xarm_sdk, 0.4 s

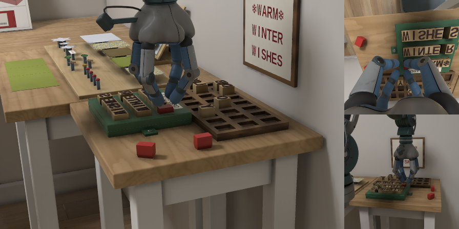R 509 -275 64, 0 0 -100, 81 59 0, 22, tips 0 -21 157, 21 0 157, 0 19 157, -20 0 157. Base. Camera 155 -1108 337, 38 86 -33, 91 -41 -4
arm.set_servo_cartesian([509.4, -274.9, 63.6, 180.0, -0.1, 126.4])
arm.set_gripper_position(116)
arm.move_thumb(0.0, -21.4, 157.5)
arm.move_index(21.1, 0.0, 157.3)
arm.move_middle(0.0, 19.5, 157.0)
arm.move_ring(-20.3, 0.0, 157.3)
base.move(0.0, 0.0, 0.0)

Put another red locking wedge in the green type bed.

arm.set_servo_cartesian([467.6, -332.2, 68.6, 180.0, -0.1, 105.1])
arm.set_gripper_position(183)
arm.move_thumb(0.0, -27.4, 157.7)
arm.move_index(26.6, 0.0, 157.3)
arm.move_middle(0.0, 25.9, 157.3)
arm.move_ring(-26.5, 0.0, 157.5)
